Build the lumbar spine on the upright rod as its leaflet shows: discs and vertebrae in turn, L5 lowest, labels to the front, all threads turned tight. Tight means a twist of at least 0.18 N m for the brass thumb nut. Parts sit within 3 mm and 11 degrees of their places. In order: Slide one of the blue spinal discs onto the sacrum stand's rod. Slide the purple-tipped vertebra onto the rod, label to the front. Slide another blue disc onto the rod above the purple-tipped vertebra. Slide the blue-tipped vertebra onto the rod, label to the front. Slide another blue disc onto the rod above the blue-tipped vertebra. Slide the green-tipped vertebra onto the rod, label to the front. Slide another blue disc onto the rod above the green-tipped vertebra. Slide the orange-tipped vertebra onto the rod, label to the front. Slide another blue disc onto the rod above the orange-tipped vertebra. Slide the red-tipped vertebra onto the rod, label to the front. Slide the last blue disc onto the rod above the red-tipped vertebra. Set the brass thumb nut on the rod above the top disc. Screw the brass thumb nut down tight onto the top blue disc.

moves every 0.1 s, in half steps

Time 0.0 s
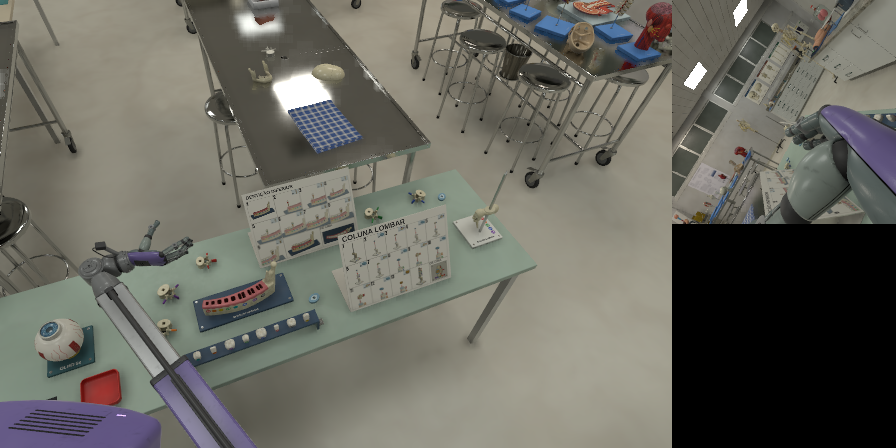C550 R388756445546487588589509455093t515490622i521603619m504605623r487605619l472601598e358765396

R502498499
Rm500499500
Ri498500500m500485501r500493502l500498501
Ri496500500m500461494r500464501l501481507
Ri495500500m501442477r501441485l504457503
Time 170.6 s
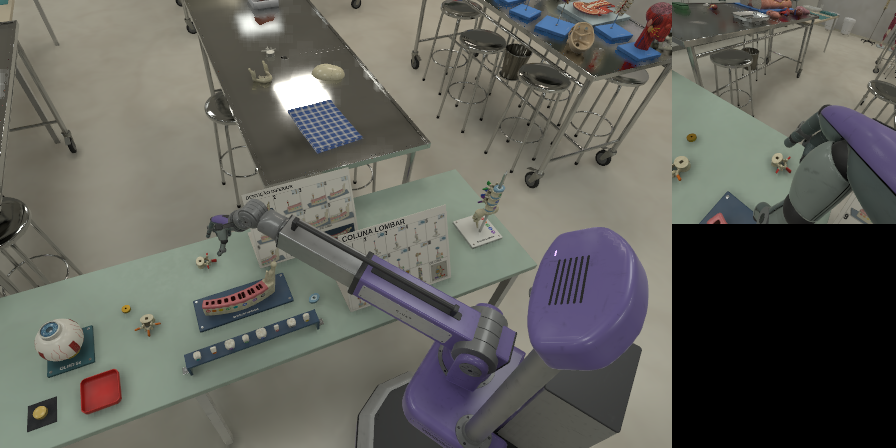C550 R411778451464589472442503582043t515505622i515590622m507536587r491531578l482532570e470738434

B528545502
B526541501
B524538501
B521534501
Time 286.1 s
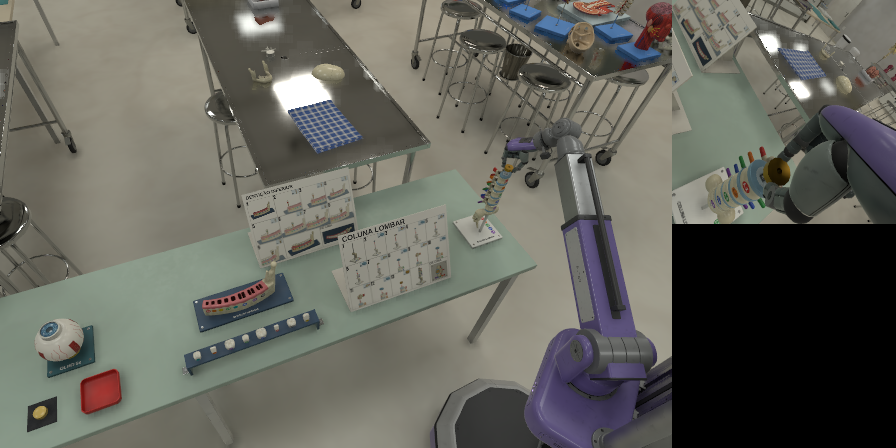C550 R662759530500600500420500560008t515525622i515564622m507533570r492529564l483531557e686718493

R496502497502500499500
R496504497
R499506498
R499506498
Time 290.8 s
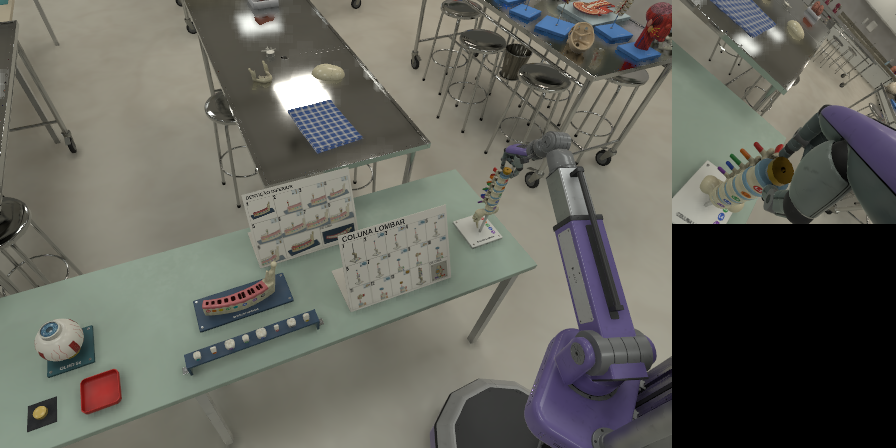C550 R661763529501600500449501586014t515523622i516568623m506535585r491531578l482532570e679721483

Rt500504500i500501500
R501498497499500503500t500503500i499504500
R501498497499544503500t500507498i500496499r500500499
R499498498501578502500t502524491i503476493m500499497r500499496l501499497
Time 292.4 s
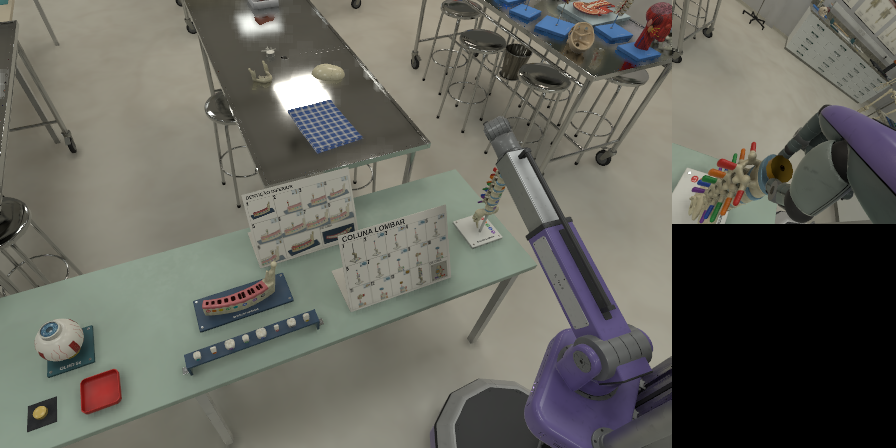C550 R662763529500600501599500512006t514529621i516568623m507532575r492529568l483530559e642720499

R499498498497456499500t500500499
R499498498500422500500t500500499i499500500m500500501
R501498497500400500500t500499500
R501500497500386500500t500495500i500504500m500500501l500500501
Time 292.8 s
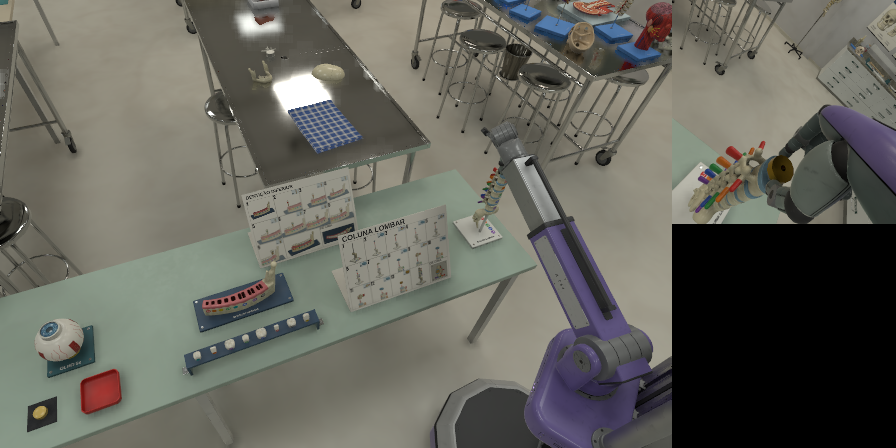C550 R661763529500600500586500551009t514527621i515571623m507533577r492530570l483530560e646721489

R501500497500380500500t501491501i500507500m500501503r500500504l500501506
R502498499503378501500t501493501i500508500l500501507
R502496499503378501500t501496501i500504500m500501503r500500504
R502498499501380502500m499501503r499501503
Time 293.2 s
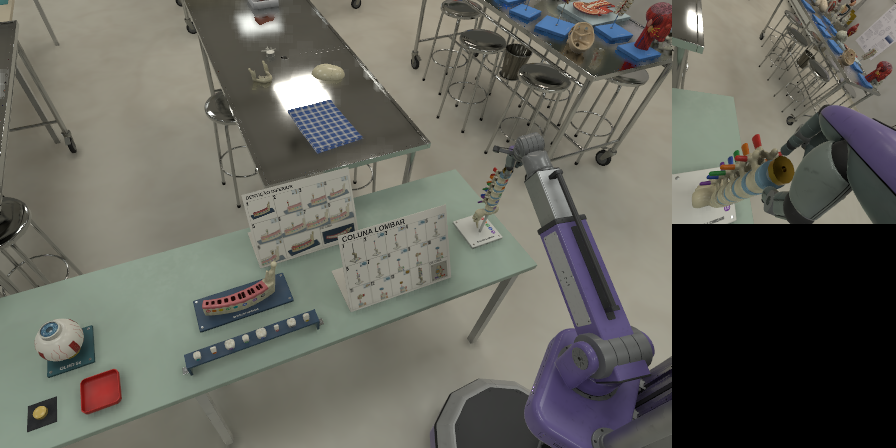C550 R661763529501600499524500597021t515520622i515578623m507534580r492530575l483531566e662721479

R502498499501380502500i500498500m499501503l500501503
R502498499502380504500t500504500i499496500m499502506r499501502l499502504
R504498500500380504500t500505500i499493500m500502505r500501502
R503498501499404503500i500490500
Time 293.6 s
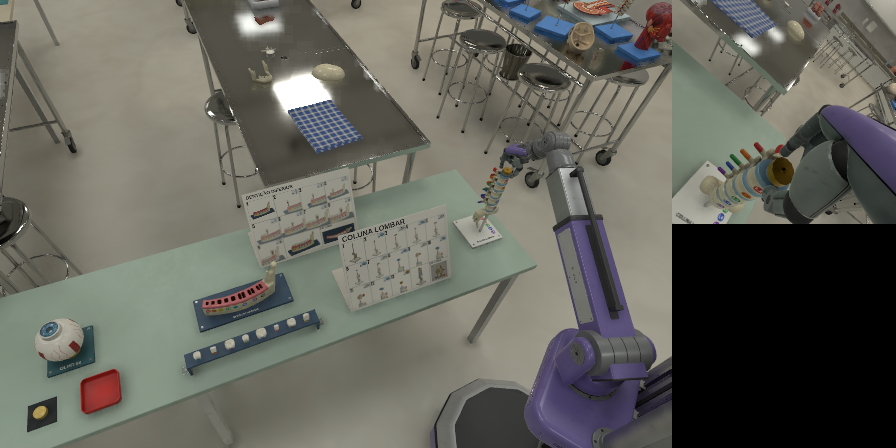C550 R661763529501600500449501586017t515522622i515574623m506536586r491531578l482532569e679721483

Rt500504500i500496500
R499498498501500502500t500503500i500495500
R501498497499544503500t500503500i500497500
R499498498501578502500t501504499i501493499r500500499
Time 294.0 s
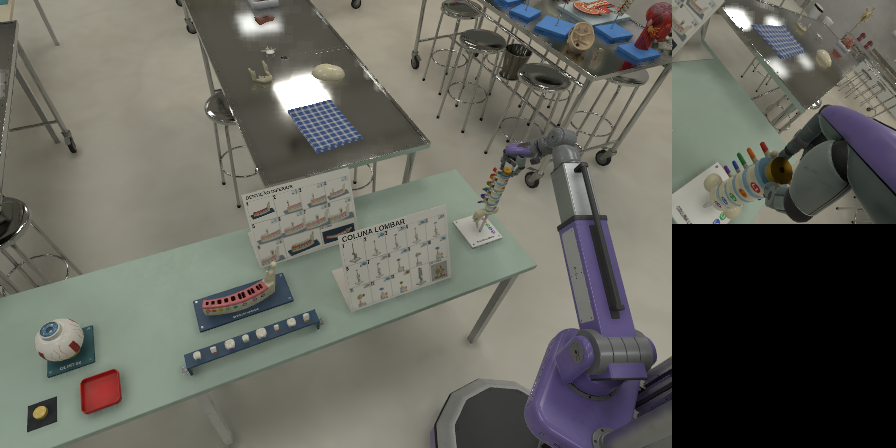C550 R662763529500600500440500580011t515525622i515568623m506536587r491531579l482533570e682721486

R499500498500602500500t502517495i503481496m500499497r500499496l501499498
R499500498500616500500t504529487i506468489m500498496l501499496
R499498498502620499500t505534484i507462485m500498496r500499496l502499496
R499498498502620499500m500498496r500499496l502500496
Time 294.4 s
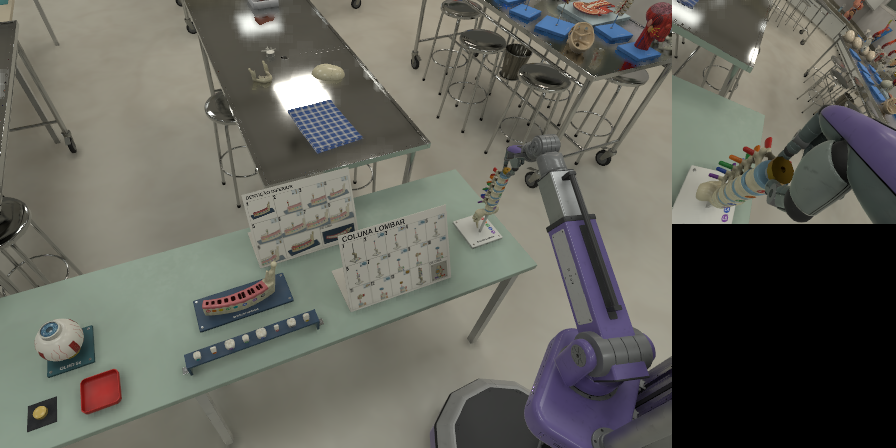C550 R662763529499600499495501600008t514528621i515566623m506535584r491531576l482532567e668721478

R501498497501622497500t505532485m500498496r500499496l502500496
R501498497499620498500t504529487i506466487m500499496r500499496l501499496
R501498497499620498500t502524490i505469490m500499496r500499496l501499496
R501498497499622498500t501520492i504473492m500499496r500499496l500499496
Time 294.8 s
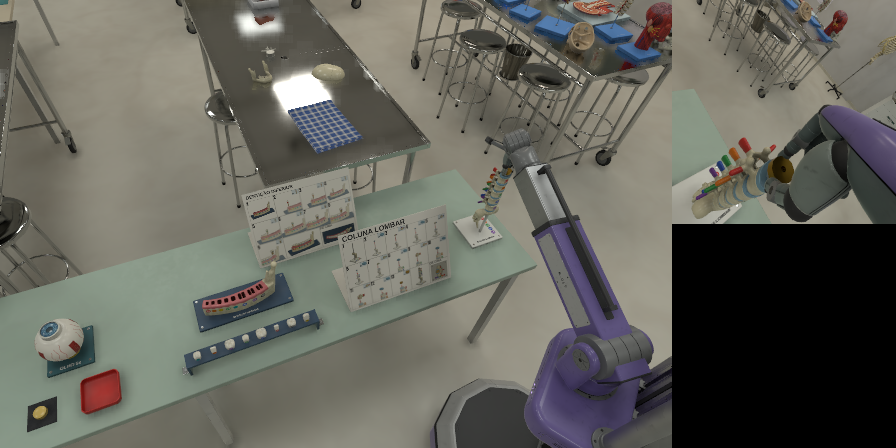C550 R662763529499600500574500567006t516529621i516567623m506533579r492529571l484531562e651721485

R501498497499622498500t501517494i502477493m500499496r500499496
R501498497499598498500t501513496i501481495m501499496r500499496l500500497
R498498496499556498500t500510497i502485497m501499496r500500496
R498498496497520499500t501513496i503483496m500499496r500500496
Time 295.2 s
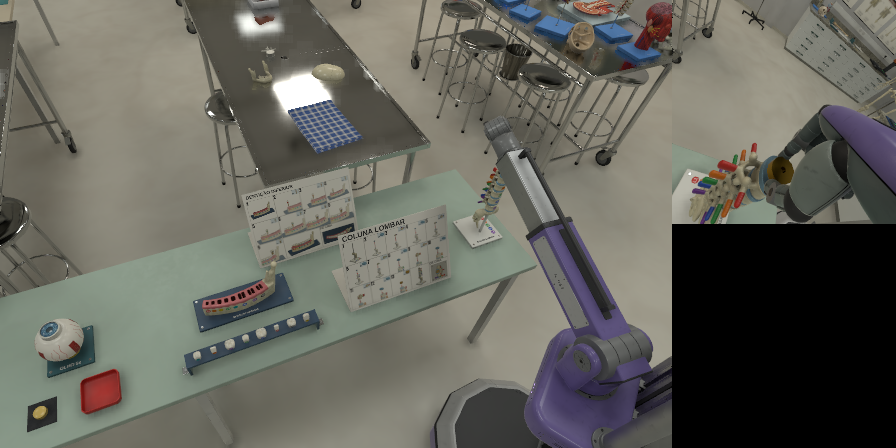C550 R662763530500600502599500511006t515528621i515567623m507532574r492528567l483531558e642720499

Rt502520493i504475493m500500497
Rt502521493i504473492m500500498r500500497
R499498498500500500500t502522492i504472492m500501498
hold
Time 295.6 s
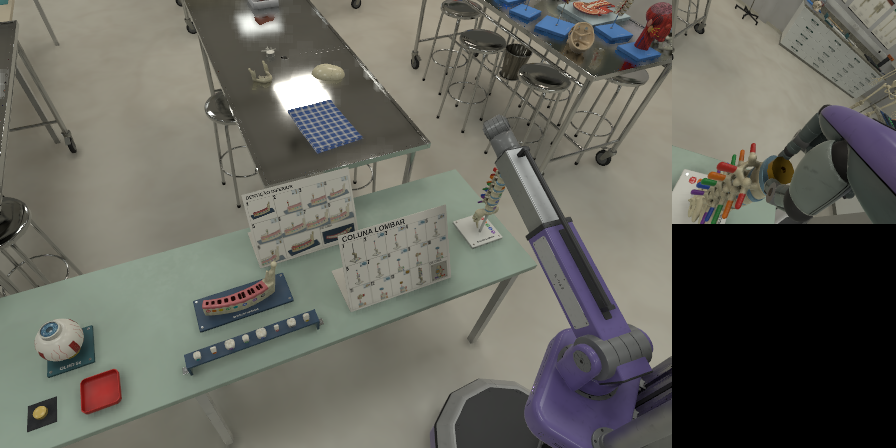C550 R662763530500600501600500509006t516528621i515566623m507532571r492528565l483531557e642720500

hold
R498498496t502523491i504474492
hold
Rt501516495i503483496
R497498495500498500500t500504499i501496499r500500499
R495498496498488501500t500499500i501500500r500500501l500500501
R497498495498460501500r499500500l499500500
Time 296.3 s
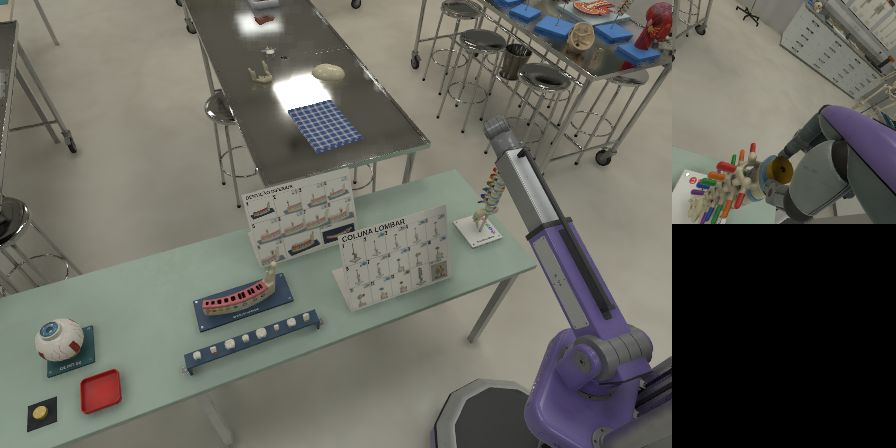C550 R662763530500600501599500512008t516527621i516568623m507533570r492528565l483531557e642720499

R500498496498430501500t500498500i500499500r500500499l500500499
R500498496500404500500r500500499l501500500
R499498498500388500500t500496500i500501500l501500500
R499498498502380499500t500493500i500506500m500500505r500500503l500500502
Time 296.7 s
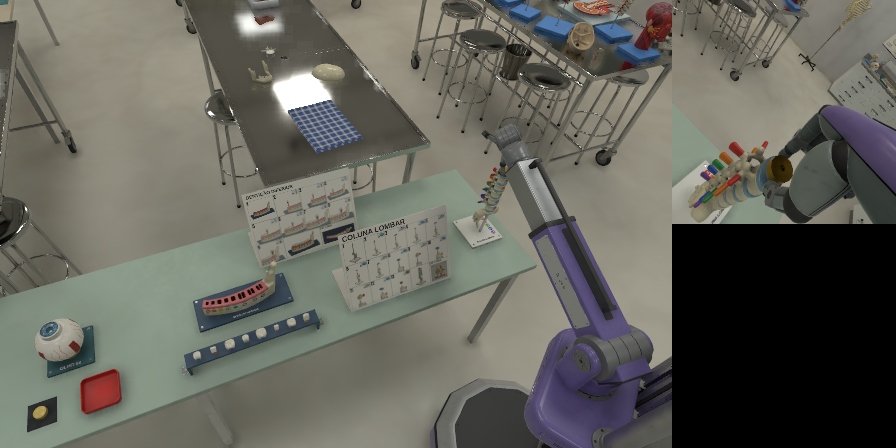C550 R662763529500600499578501562011t516525621i515570623m507533570r492528565l483531556e649721487

R501498497503378501500t499495501i499507500m500501506l499500509
R501496497503380501500i499505500m499502511r499502509l499500507
R502498499501378502500m500501505l500501510
R502498499501378502500i500499500m500500507r500501505l500501505
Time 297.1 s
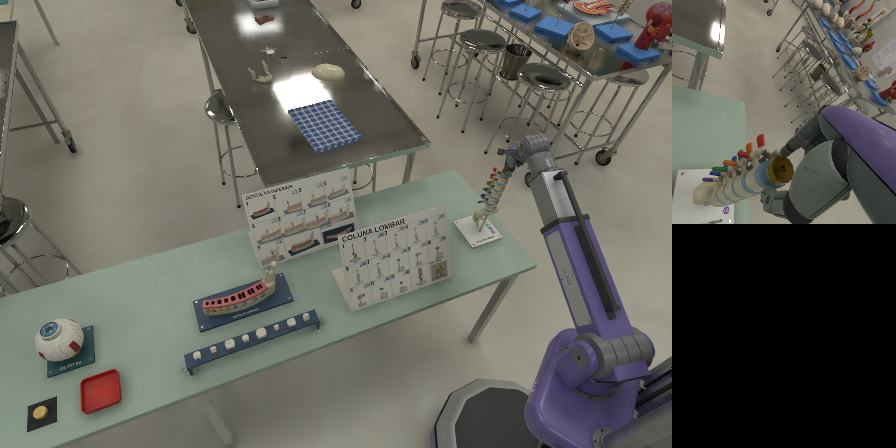C550 R661763529501600499521501598019t515520622i515576623m507534578r492529571l482530563e666721478

R503498501501380502500t500504500i500491500m500502507r500502505l500502507
R503498501502378504500t500507499i501490499
R503498501502394504500
R502498499502434504500t500505500i500498500
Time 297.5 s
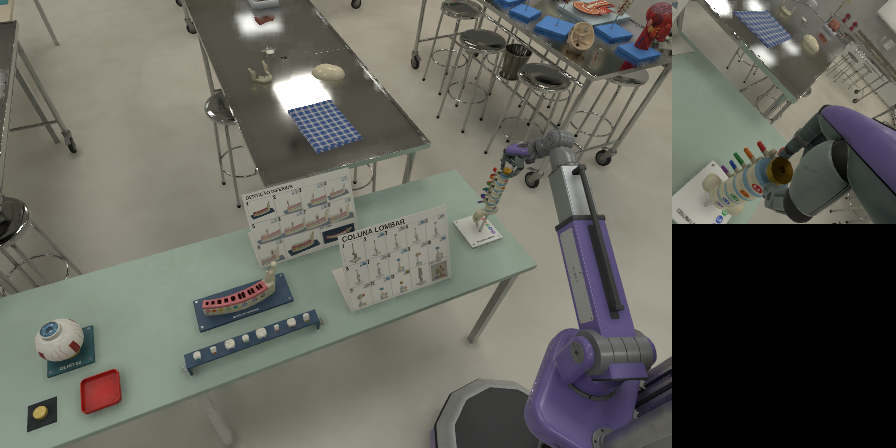C550 R662763529501600500440501580011t515525622i515568623m507536586r491531578l482532570e682721486

R502496499501482502500t500501500i500501500
R499498498500532500500t502518494i503482496m500499498r500499497l501500499
R499498498498568501500t504534484i506464486m500498496r500499496l501499496
R499498498500596500500t506541477i508456479l502499496
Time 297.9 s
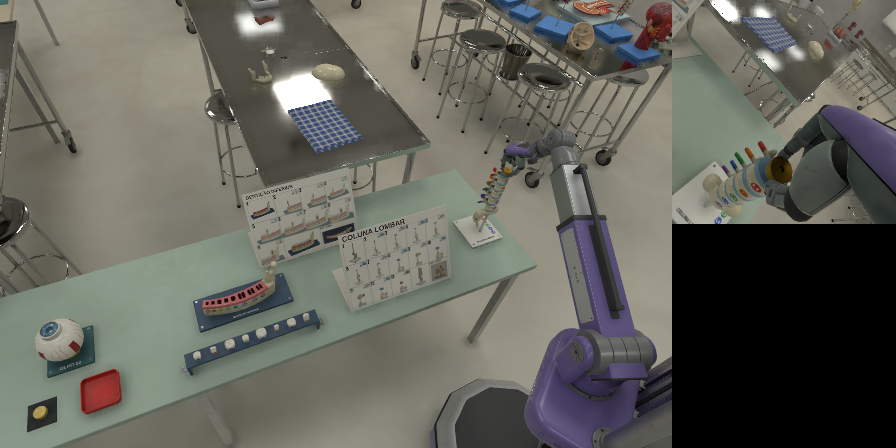C550 R662763529500600500448500585008t514528621i516566623m507535585r491531577l482532569e680721484

R499498498500610500500m500498496r500499496l502499496
R499498498502618499500t507540478i507456478m500498496r500499496l502500496
R499498498502620499500t507538479i508458480m500499496r500499496l501499496
R500498500501620497500t506535482i506461483m500499496r500499496l501499496
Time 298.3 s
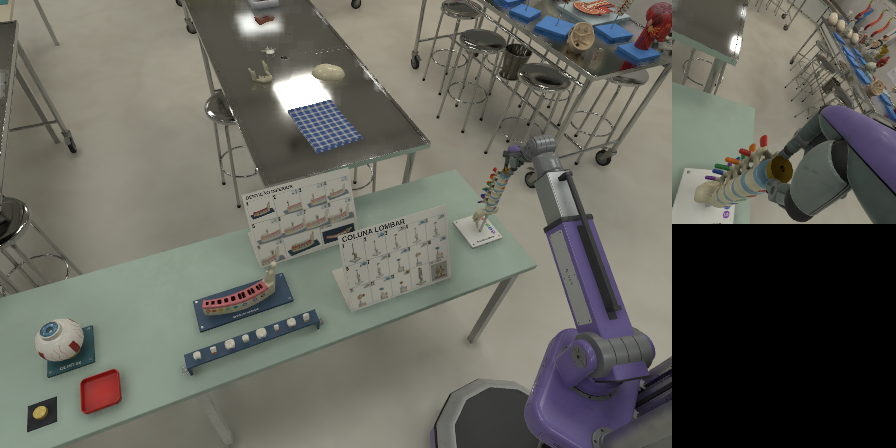C550 R662763529499600500519500598005t514529621i516567623m507533580r492530573l484531563e665721478

R500498500501622497500t506530486i506465487m500499496r500499496l500499496
R499498498501620497500t504524490i504472491m500499496r500499496
R499498498499620498500t504519493i503477494m500499496r500499496l500500498
R500498500499622498500t502514495i503482496m500499496r500499496l500501498
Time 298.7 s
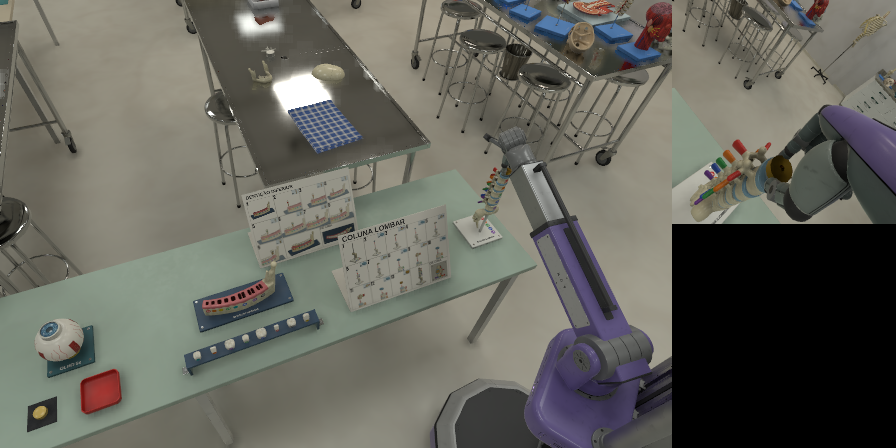C550 R662763529499600501583500556005t516529621i515567623m507532575r492529569l483530559e648721487

R500498500499608498500t501508498i502489498m500500498r500500498l500500499
R500498500499566498500t500502500i500497500m500500501r500500501l500500501
R499498498497516499500t500501500i499500500m500501503
R499498498497466499500t501501500i500501500
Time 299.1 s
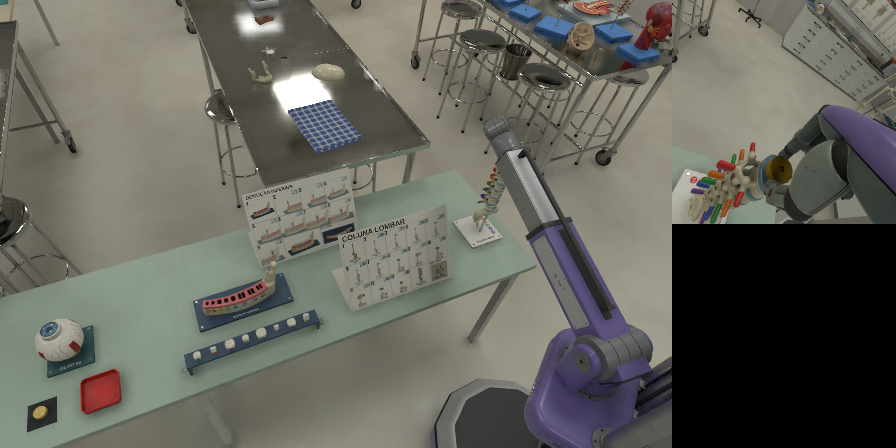C550 R662763529500600501599500513008t515527622i515568623m507532575r492528568l483530559e642720499

R499498498498432501500t501500499
R501500497500404500500t500499499i500501500
R501500497500388500500t500496499i500503499
R501498497502380499500t500492500i500507500m500501503r500501503l500500502
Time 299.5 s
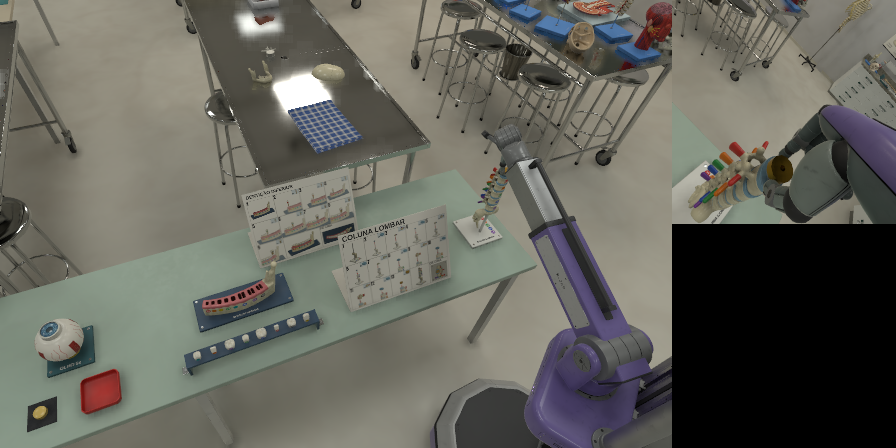C550 R662763529500600499578500563010t516526621i515571623m507533576r492528569l483530559e649721486

R501498497503380501500t499493501i500508500l499501508
R502498499501380502500t499496501i500504500m500501503
R502498499501380502500i500500499m500501503r500501503
R502498499501380502500i500497500m500501503r500501503
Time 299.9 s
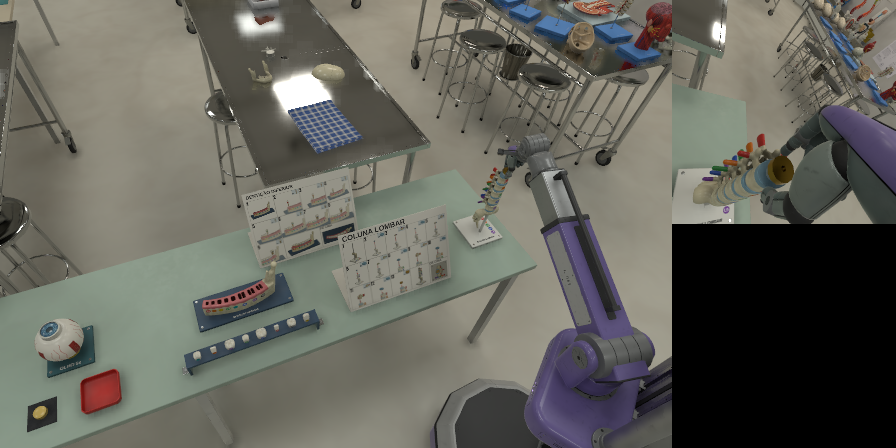C550 R661763529501600499511501599020t515520622i515576623m507534580r492530573l482531566e666721478

R502498499502380504500t500504500i500503500m499503507r499502505l500502505
R503498501502380504500t500505500i500501500
R503496501502394504500t500505500i500497500
R503496501501434502500t500504500i500492500
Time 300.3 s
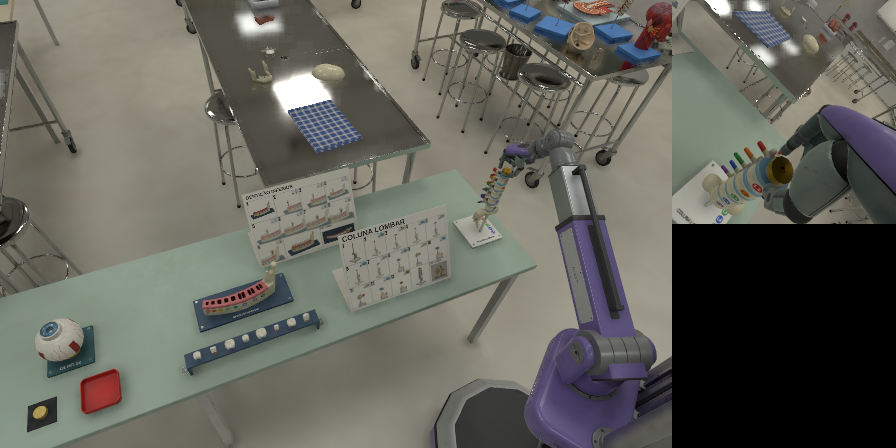C550 R662763529501600500439501580017t515524622i515576623m506536586r491532578l482532570e682721485

R502498499501484502500t500504500i500489500m500500501
R499500498499532503500t500504500i500495500
R499500498499568503500t500504500i500495500
R499498498500596500500t501509497i501489498m500499499r500499499l501500500
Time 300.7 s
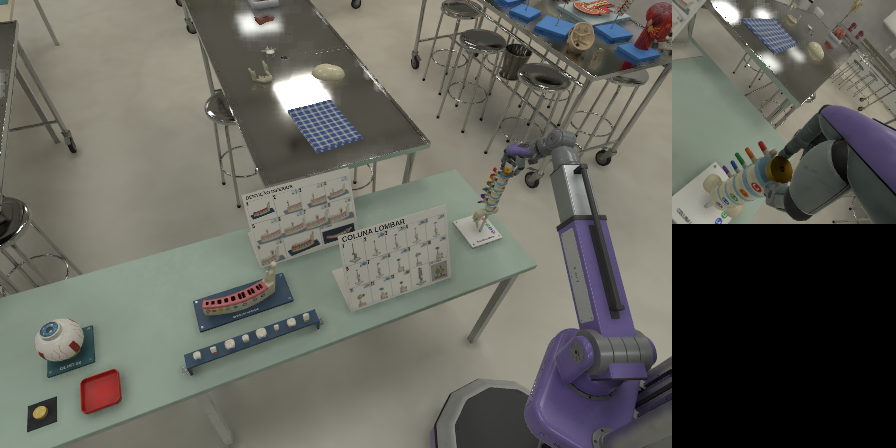C550 R662763529500600500447500585011t514526622i515569623m506536587r491532578l482533570e681721484

R499498498500612500500t504523491i504474493m500498496r500499496l501499497
R499498498502618499500t505532485i506464487l502499496
R499498498501620497500t504530487i505466488m501498496r500499496
R499498498501620497500i504465488m501498496r500499496l502500496
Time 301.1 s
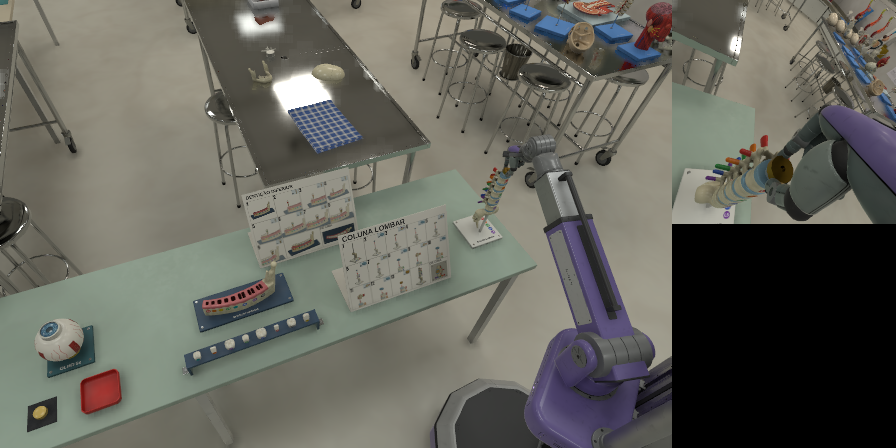C550 R662763529499600500519500598006t515529621i516567623m506535583r491531575l483531567e665722478

R502498499501620497500t504528488i505467488m501498496r500499496l501499496
R502498499501622497500t504526489i503469490m500499496r500499496
R501498497499622498500t504520492i502477493m500499496r500499496l501499496
R501498497499620498500t502514495i501483496m500499496r500499496l501500496
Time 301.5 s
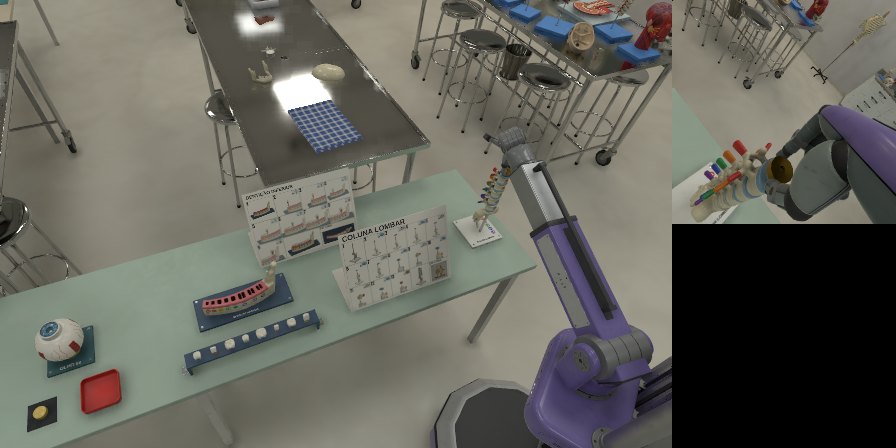C550 R662763529499600501583500556006t514529622i519566623m507533578r491529571l483530562e648721487

R499498498499608498500t503510497i498487497m500499496r500499496
R499498498499568498500t502509497i499488497m500499496r500499496l501500497
Rt502514496i502484497m500500496r500500496l500500498
Rt502518494i503479495r500500496
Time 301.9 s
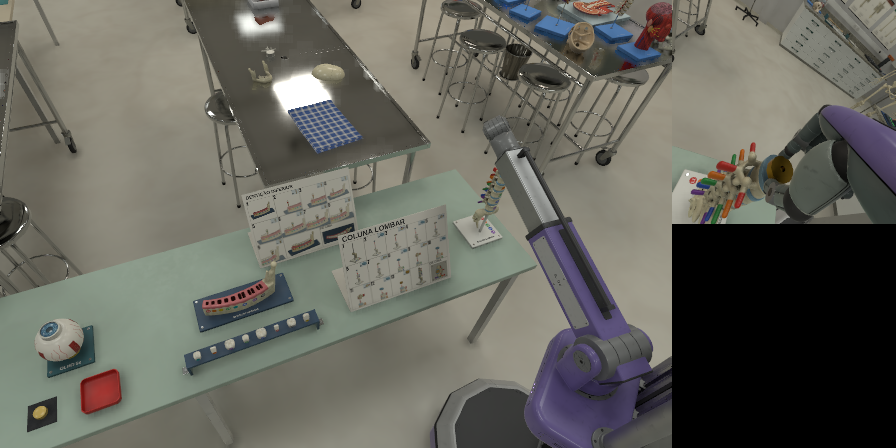C550 R662763529500600501600500510006t516528622i515567623m507532574r492528568l484530558e642721499

Rt503525490i505471491m500500497
Rt502523491i504473492m500500498
R498498496498498501500t501511497i502488498m500500499r500500499
R498498496498496501500t500499500i500501500m500500501r500500501
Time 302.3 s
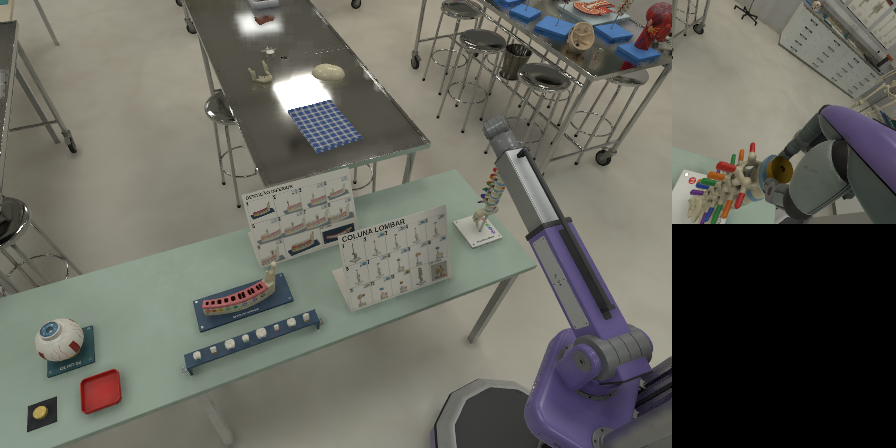C550 R662763529500600501600500509006t517528621i515567623m507532571r492528566l483530557e642721500

R498498496500474500500i500501500
R499498498500448500500t500499500i500501500
R501498497500418500500t499499500i500501500m500500501
R501498497500398500500t499498500i500501500
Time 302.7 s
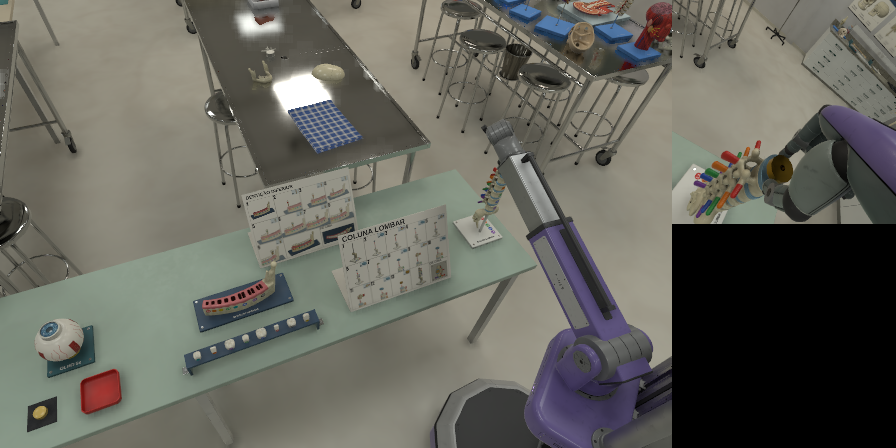C550 R662763529500600500595500530009t517527622i515570623m507532572r492528567l483530557e644721493

R501498497500386500500t499494500i500506500m500500503r500500502l500500502
R501498497501384502500i500506500m500502505r500502505
R502498499501384502500t499496500m500501506r500501506l500501508
R502496499503384501500t499498500i500501499r499502508
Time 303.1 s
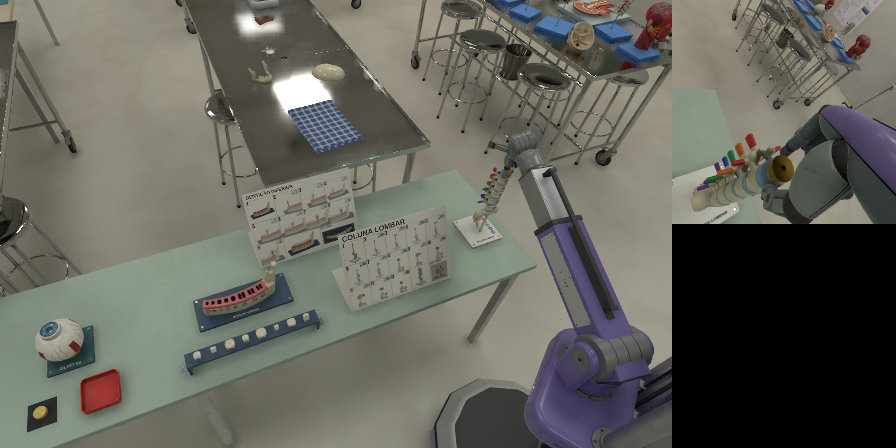C550 R661763529500600499543501590017t516522622i515576623m507533577r492530571l483530560e658721480

R502496499503386501500m499500506l499501507
R502498499503384501500i500499500m499501505r500501503l499500502
R503498501502384504500m499501503r500501502l499501505
R503498501502384504500i500501500m500503505l500501505
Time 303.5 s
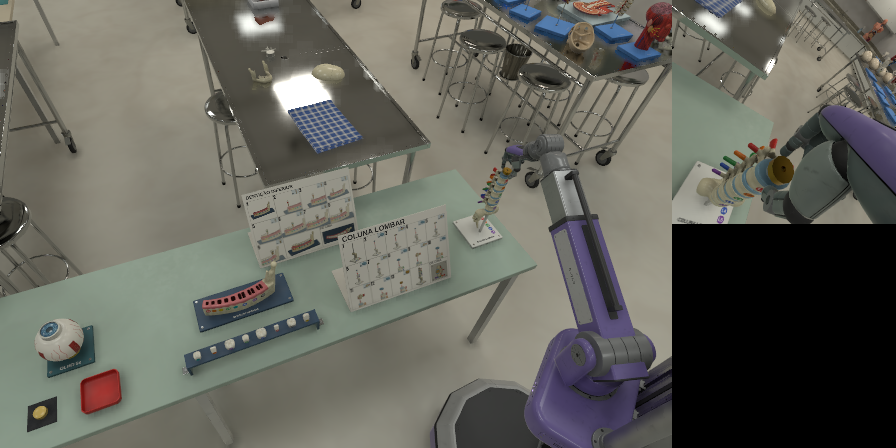C550 R661763529501600500471501596018t515521622i515575623m506534583r491531576l482531566e675721480

R503498501499384503500t500504501i500498500
R502498499501384502500i500494500r500500501
R503496501501414502500t500504500i500495500
Rt500505500i500493500
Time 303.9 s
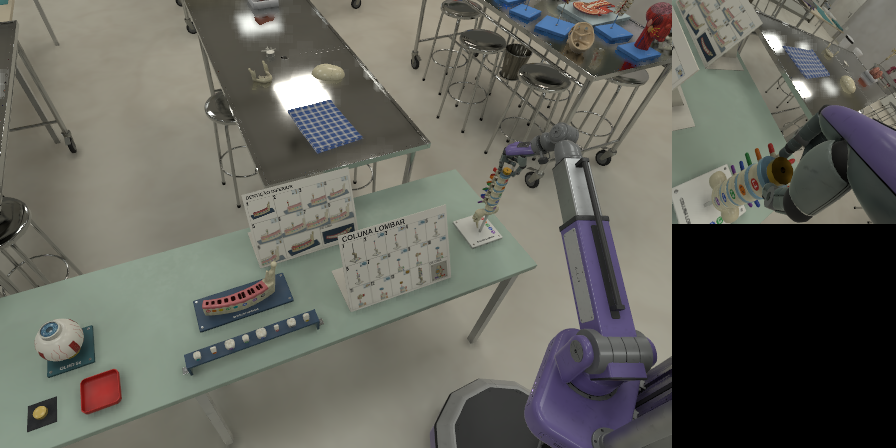C550 R662763529501600501416500554014t515524622i515571623m506536587r491531579l482532570e687721493

R500498500499510503500t500505500i500494500
R499500498498550501500
R499500498498582501500t500509497i501489498m500500499r500500498l500500499
R499500498500602500500t502521492i503477494m500498496r500499496l501500497
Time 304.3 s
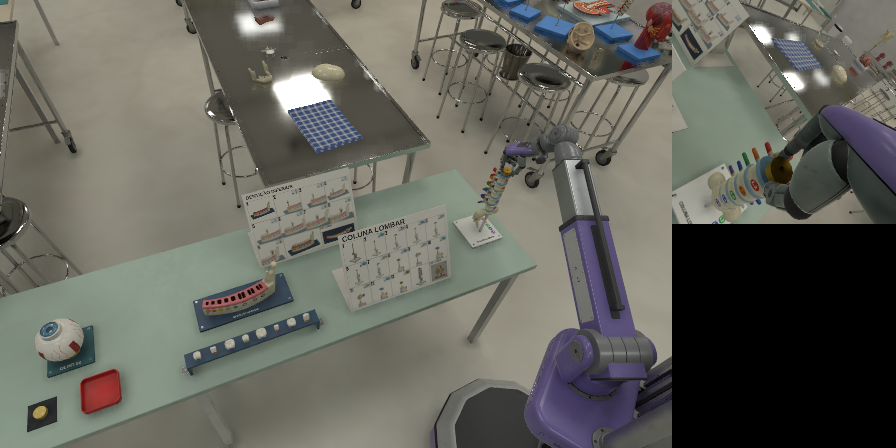C550 R662763529500600499430501571010t514527623i515567623m506536587r491531579l482532570e684721489

R501498497502612499500t504527488i505471491l502499496
R501498497502614499500m500498496r500499496l502499496
R499498498502616499500i505471491m500498496r500499496l502499496
R499496498502616499500t504524490i505471491m500498496r500499496l501499496
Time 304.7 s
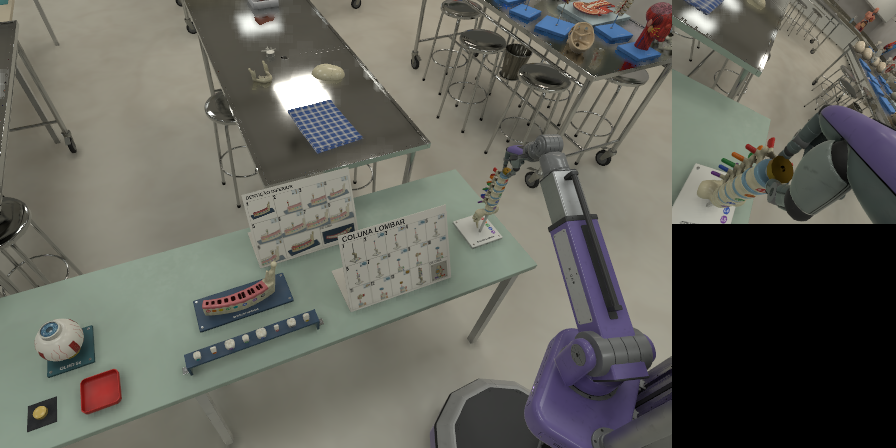C550 R662763529499600499496501600006t514529621i515567623m507534582r491530574l483531565e670722478

R499496498501616497500t504523491i505473492m500499496r500499496l501499496
R499498498501614497500t504520493i504475493m500499496r500499496l501499496
R499498498501614497500t503515495i501480495m500499496r500499496
R498498501499616498500t505511496i497484496m500499496r500499496l500500498
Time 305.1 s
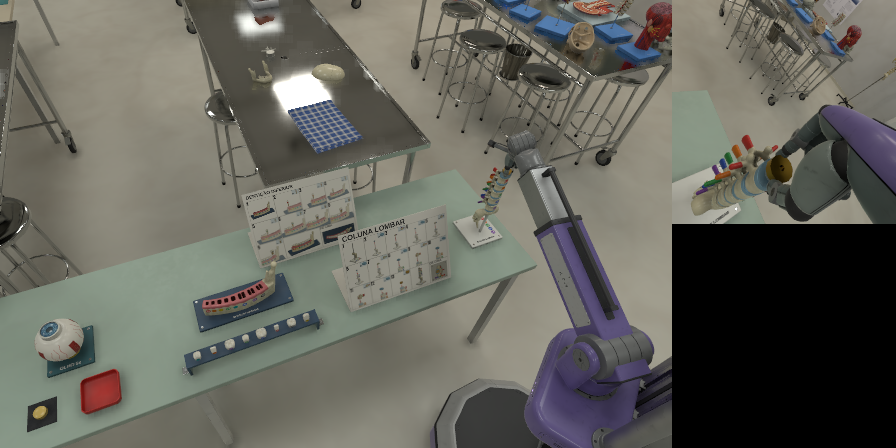C550 R662763529499600501565500576005t514529622i517567623m507532577r492529570l484530560e653721482

R499498498499616498500t504509498i500488498m500499496r500499496
R499498498499616498500t502508498i501490498
R499498498499586498500t501504499i501495499m500500499r500500499
R497498499497542499500t499501500i500501500m500500502r500501502
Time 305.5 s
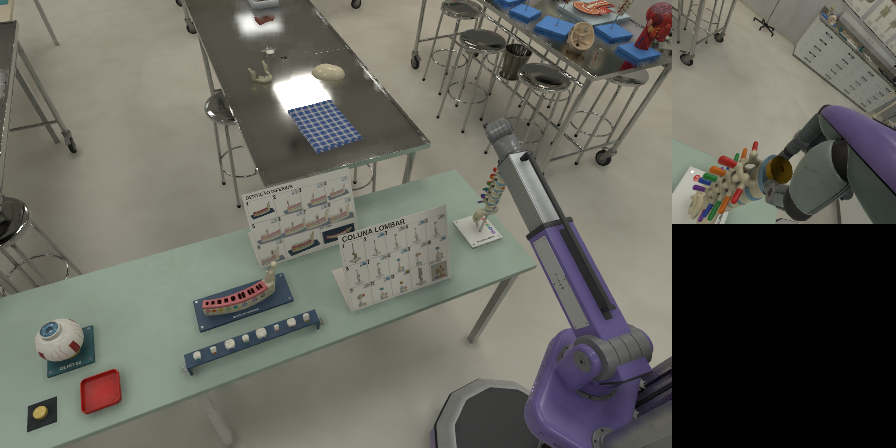C550 R662763529500600501598500521006t516527622i515567623m507531574r492528568l483530559e642721498

R499498498497488499500t499500500
R499498498497450499500i500501500r500500501
R499498498500420500500t500499500
R499498498500400500500t500498500i500501500
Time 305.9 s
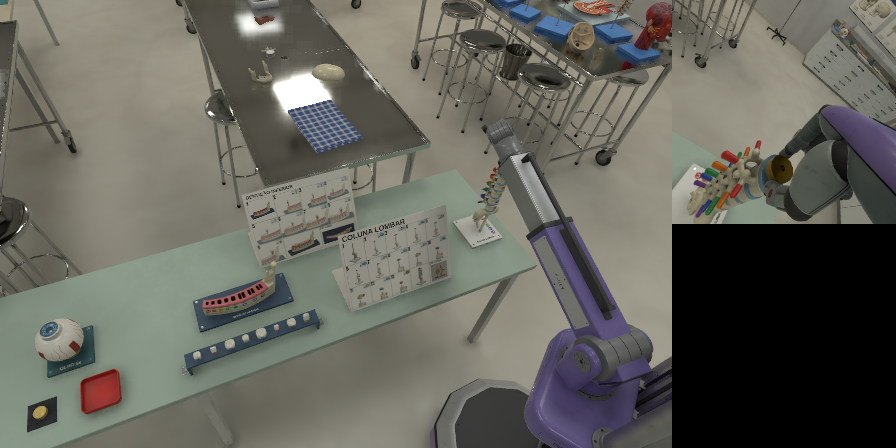C550 R662763529500600500593500537009t515527622i515569623m507532576r492529570l484530559e645721493

R501498497500388500500t500494500i500505500m500501502r500500501l500500502
R501498497500384500500t500494500i500507500m500502505r500501503l500500504
R501498497503384501500i500505500m500502506r499502505l499501508
R502498499504384503500i500502500m500501505r499502505l499501506
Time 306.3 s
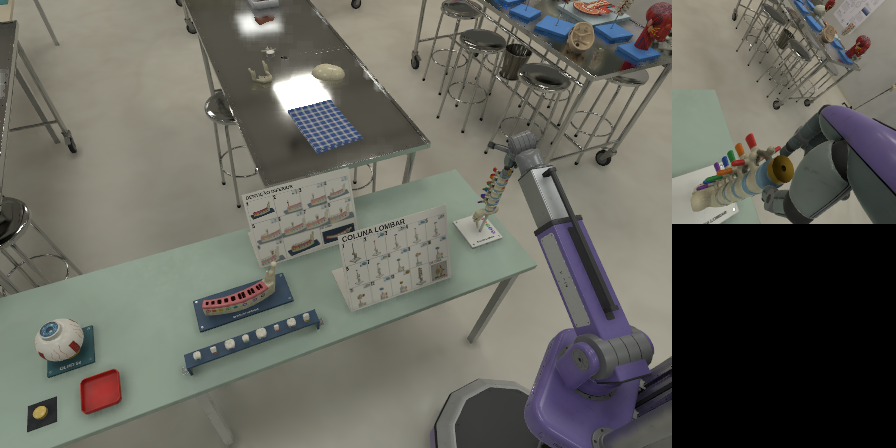C550 R661763529501600499543501590018t515521622i515575623m507533580r492529573l483530563e658721480

R502498499502386504500m500501504r500501503
R502498499501386502500i500499500m500501503r500501503l500501503
R502496499501384502500m500501503
R502498499501384502500t500501500i500497500m499502504l500502504
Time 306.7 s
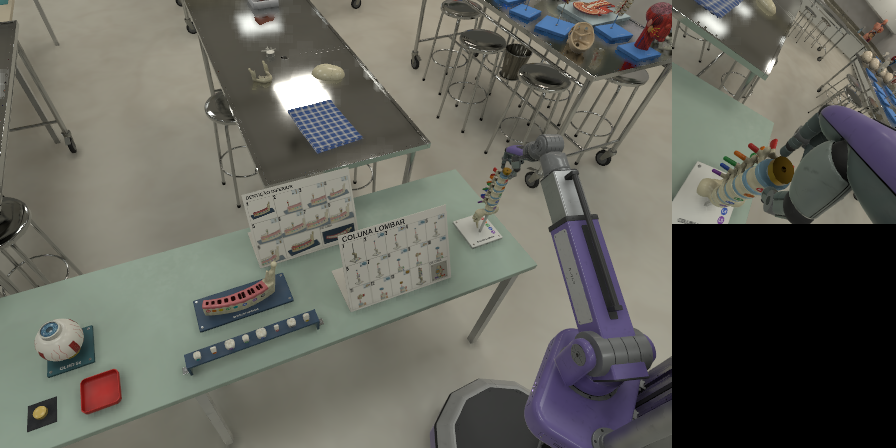C550 R661763529501600500470501596019t515520622i515575623m507534584r491531577l483531567e675722480

R503498501499384503500t500505500i500493500
R503498501499386503500i500493500
R503496501499414503500t500505500i500493500
Rt500504500
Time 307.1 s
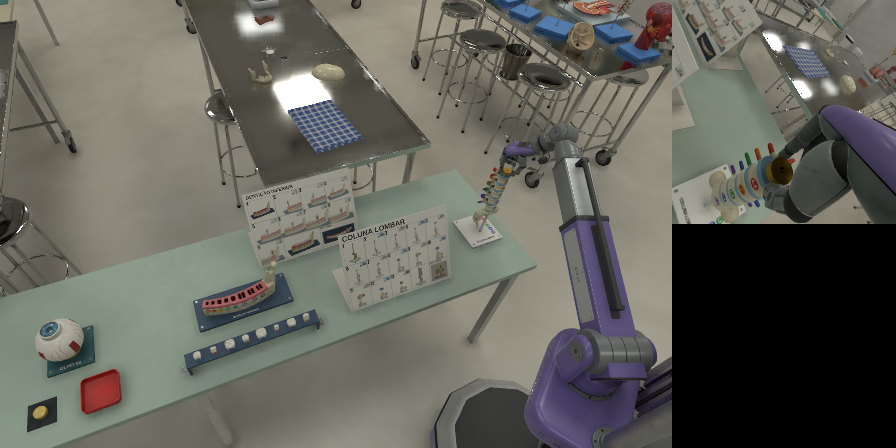C550 R662763529501600501416501554012t515525622i515568623m506536587r491531578l482532570e686721493

R501500497499510503500t500504500i500499500
R501500497499550503500t500503499i500496499
R501498497500582500500t502519494i503478495m501499497r500499497l500499499
R499498498500602500500t504532486i506463487m501498496r500499496l501499496
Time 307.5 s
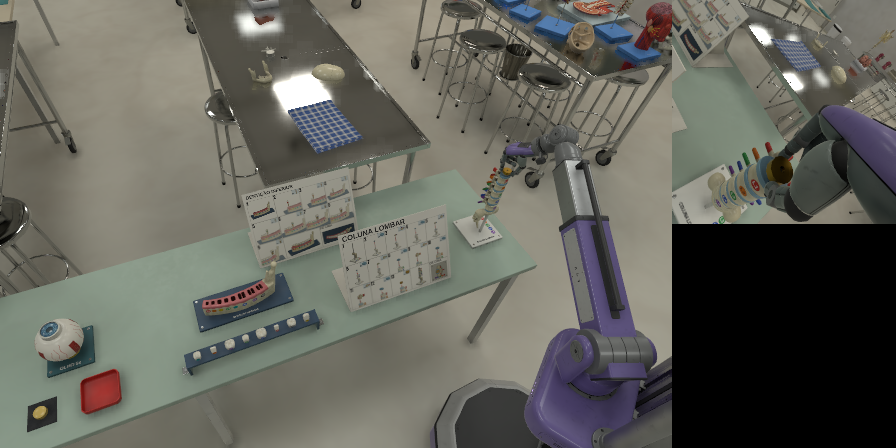C550 R662763529500600500430500571009t514527622i515567623m506536587r491531578l482532570e684721488

R499498498502612499500t505535483i507460484m501498496
R501498497502614499500t505534484i507463485m500498496r500499496l502500496
R502498499502614499500t505528488i505468488m500498496r500499496l502500496
R502498499502616499500t504522492i503473492m500498496r500499496
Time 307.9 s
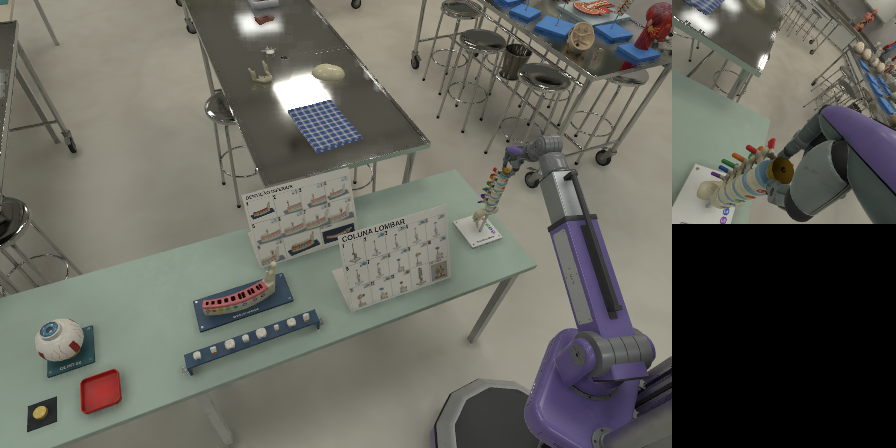C550 R661763529499600500496500600006t514528621i516566623m507533581r491530574l483531564e670722478

R501498497501616497500t503517495i503479495m500499496r500499496l501499496
R501498497499616498500t501512497i502484497m500499496r500499496l500499496
R501498497499616498500t501508498i502488498m500499496r500499496
R500498496499616498500t500506498i501491498m500499496r500499496l500500498
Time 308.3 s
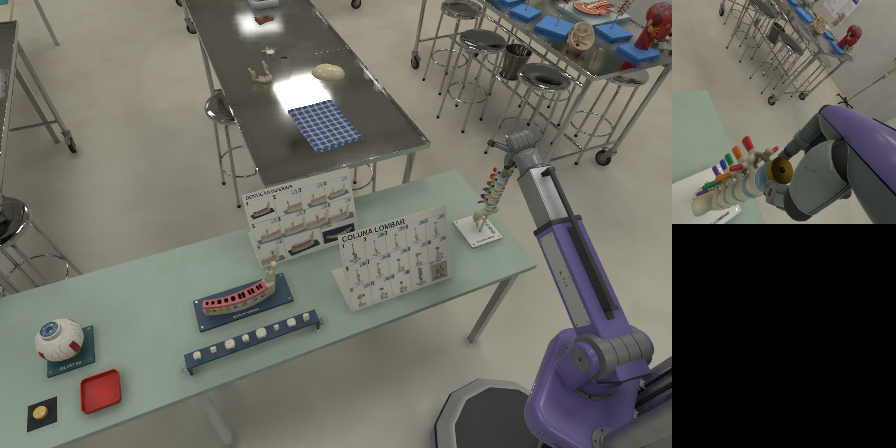C550 R662763530499600500565501576007t515527622i515566623m507532577r492529569l484530559e653721483

R500498496499616498500i501492499m500500497r500500496
R498498496499614498500t500508498i501490498m500501498l500501501
R498498496499586498500t501512497i502485497m500501498l500500501
R498498496499546498500t502518494i503480495m500501498r500500497
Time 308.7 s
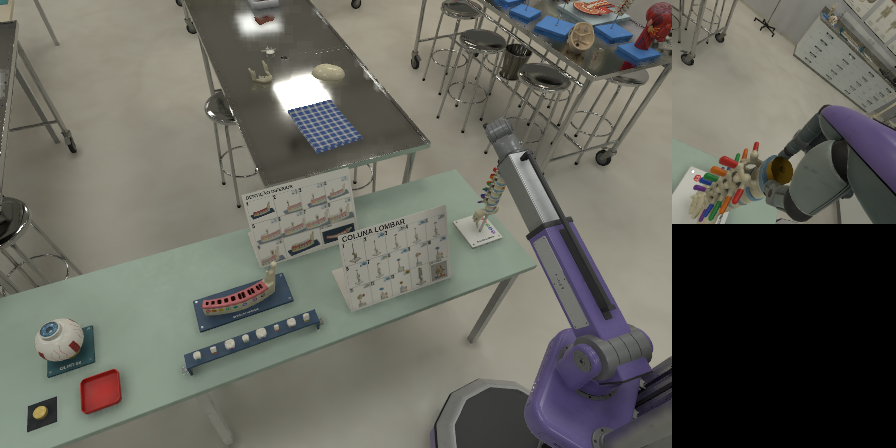C550 R662763530500600501599500516007t515527622i515567623m507532574r492529567l483531558e642721498

Rt503521493i504475493m500500497l501500500
R498498496497502499500t502520493r500500497l501500499
R498498496t501519494i502477494m500500498r500500497
hold
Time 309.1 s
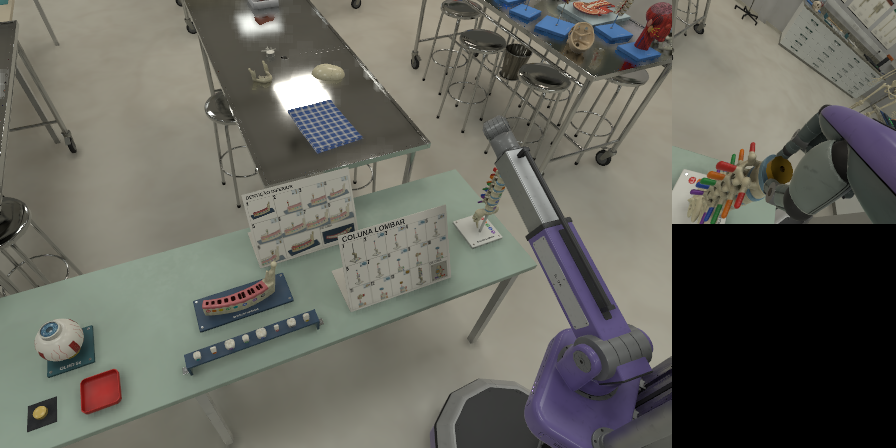C550 R662763529500600501600500509006t516528622i517566623m507532571r492529565l483531557e642721500

Rt501512497i501485497
R497498495500498500500t500503499i502497500r500500501l500500501
R497498495500488500500t500500499i502501500m500500501
R498498496500462500500i501501500
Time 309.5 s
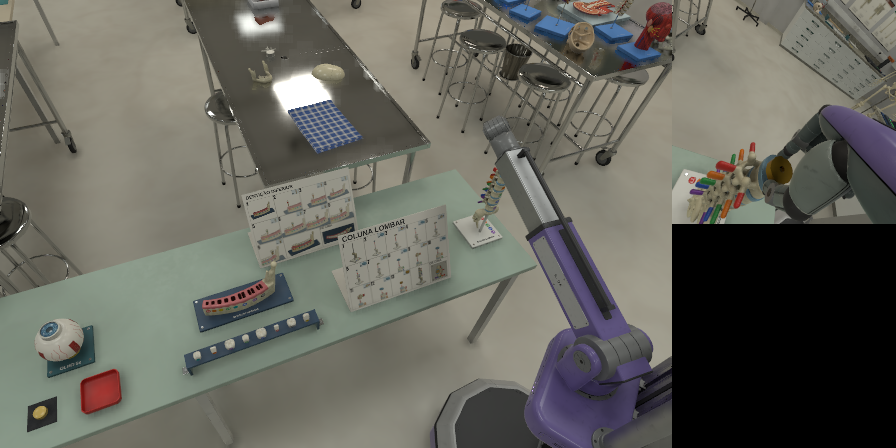C550 R662763529501600501599499512008t517527622i517567623m507533571r492528566l483531557e642721499

R499498498498434501500t499499500i500501500
R499498498498408501500
R499498498500392500500t500496500i501503500
R499498498503384501500t500495500i500506500m500500505r500500503l500500505
